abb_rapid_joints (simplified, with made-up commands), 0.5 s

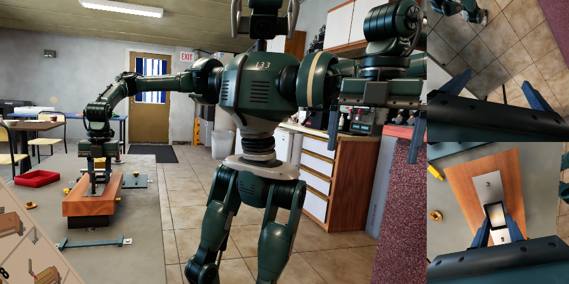R joints 82 60 -102 101 82 -72 -8, 440 -305 98, 0 0 -100, -78 62 0, 35. L joints 7 101 2 122 104 -92 32, 328 392 302, 0 0 -100, 0 100 0, 110. Torso joints 456. Base. Camera 843 443 373, -78 -60 -17, -61 79 7
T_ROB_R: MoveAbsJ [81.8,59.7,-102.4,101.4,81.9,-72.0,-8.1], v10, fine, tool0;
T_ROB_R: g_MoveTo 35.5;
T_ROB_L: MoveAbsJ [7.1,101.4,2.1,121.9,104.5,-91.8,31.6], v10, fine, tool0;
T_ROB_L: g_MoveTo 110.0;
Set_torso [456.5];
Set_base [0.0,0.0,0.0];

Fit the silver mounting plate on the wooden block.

T_ROB_R: MoveAbsJ [81.6,59.7,-102.4,101.5,81.8,-71.7,-8.0], v10, fine, tool0;
T_ROB_R: g_MoveTo 49.5;
T_ROB_L: MoveAbsJ [7.0,101.4,2.1,121.9,104.5,-91.7,31.6], v10, fine, tool0;
Set_base [-0.1,0.1,0.0];
